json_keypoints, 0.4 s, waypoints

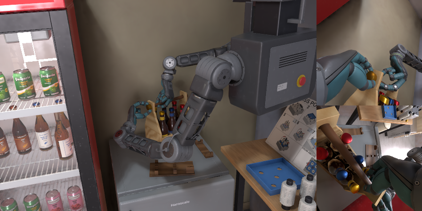R 518 207 268, 40 51 -76, -87 -7 -50, 11, tips 15 30 124, 24 56 125, 6 57 124, -10 43 56. L 515 281 266, 10 -100 0, -75 -7 -65, 24, tips 15 -28 124, 24 -67 125, 6 -67 126, -10 -42 56. Base. Camera -693 882 843, 81 -44 -39, -50 -86 -6
{"right": {"points": [470.7, 145.8, 359.2, 531.7, 208.2, 275.3, 504.5, 205.9, 259.7], "thumb": [15.2, 30.4, 124.3], "index": [23.9, 56.4, 124.8], "middle": [6.1, 57.4, 124.2], "ring": [-9.9, 43.1, 56.1]}, "left": {"points": [503.3, 400.6, 266.2, 498.3, 279.6, 251.4, 531.6, 282.7, 280.2], "thumb": [15.4, -27.5, 124.3], "index": [24.3, -66.5, 125.5], "middle": [5.8, -66.9, 125.7], "ring": [-9.8, -42.2, 56.3]}, "base": [0.0, 0.0, 0.000]}

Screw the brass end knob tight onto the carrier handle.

{"right": {"points": [470.6, 146.6, 359.6, 526.7, 208.6, 273.0, 509.4, 207.2, 263.1], "thumb": [16.6, 46.8, 119.2], "index": [23.0, 52.4, 123.5], "middle": [5.2, 48.1, 120.2], "ring": [-9.9, 43.2, 56.1]}, "left": {"points": [504.1, 402.3, 268.2, 510.9, 282.5, 253.5, 519.2, 283.1, 281.7], "thumb": [15.0, -36.7, 122.0], "index": [23.0, -61.8, 124.2], "middle": [5.8, -61.9, 124.1], "ring": [-9.8, -41.5, 56.8]}, "base": [0.0, -0.1, 0.000]}
